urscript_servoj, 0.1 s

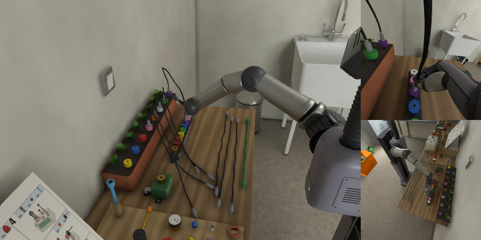R joints 120 23 -2 69 99 49 -15, 600 -468 89, 54 -28 -79, -45 -89 0, 0, tips 14 34 105, 21 43 106, 6 48 105, -8 35 51. Torso joints 732. Base. Camera 324 628 808, 23 -80 -56, -97 -24 -5
servoj([2.0911, 0.3952, -0.0400, 1.1981, 1.7274, 0.8506, -0.2601])
rq_move(255)
set_thumb([0.014, 0.034, 0.105])
set_index([0.021, 0.043, 0.106])
set_middle([0.006, 0.048, 0.105])
set_ring([-0.008, 0.035, 0.051])
set_torso([0.732])
set_base([0.000, 0.000, 0.0000])

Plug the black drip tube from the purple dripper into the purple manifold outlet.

servoj([2.0572, 0.3974, -0.0308, 1.1736, 1.7328, 0.8438, -0.2625])
set_thumb([0.013, 0.045, 0.102])
set_index([0.019, 0.038, 0.104])
set_middle([0.005, 0.043, 0.104])
set_base([0.000, 0.000, 0.0002])
